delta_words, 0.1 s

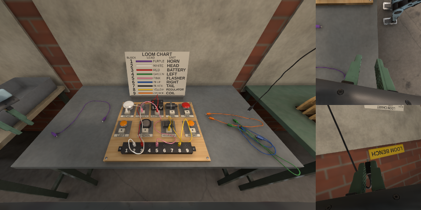R 441 -170 344, -45 39 80, -87 0 -49, 11. L -470 309 207, 29 96 -6, -26 1 -97, 28. Base. Head 0 45. Camera 544, 0 70 71, 100 0 0

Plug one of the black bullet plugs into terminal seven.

R left 7 up 26 away 5 tipaway 4 tipleft 2 close 11 L left 3 down 1 tipaway 0 B500500500
